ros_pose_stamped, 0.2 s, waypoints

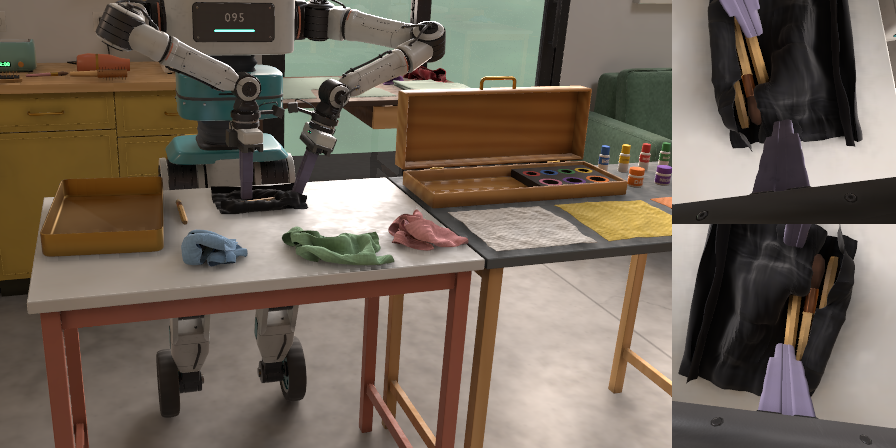R 345 -7 33, 0 0 -100, 99 11 0, 0. L 324 125 23, 0 -34 -94, -100 -1 0, 0. Base. Camera 2111 -300 618, -90 27 -35, 27 96 3
right_pose: {position: {x: 0.3455, y: -0.0067, z: 0.0333}, orientation: {x: -0.665, y: -0.747, z: 0.001, w: 0.002}}
right_gripper: {position: 0.0000}
left_pose: {position: {x: 0.3237, y: 0.1246, z: 0.0233}, orientation: {x: 0.701, y: -0.692, z: 0.123, w: 0.123}}
left_gripper: {position: 0.0000}
base: {forward: 0.0000, left: 0.0000, turn_left: 0.000}

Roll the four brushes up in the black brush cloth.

right_pose: {position: {x: 0.3453, y: -0.0067, z: 0.0288}, orientation: {x: -0.665, y: -0.747, z: 0.000, w: 0.002}}
left_pose: {position: {x: 0.3234, y: 0.1241, z: 0.0172}, orientation: {x: 0.701, y: -0.692, z: 0.123, w: 0.122}}
base: {forward: 0.0000, left: 0.0001, turn_left: 0.000}
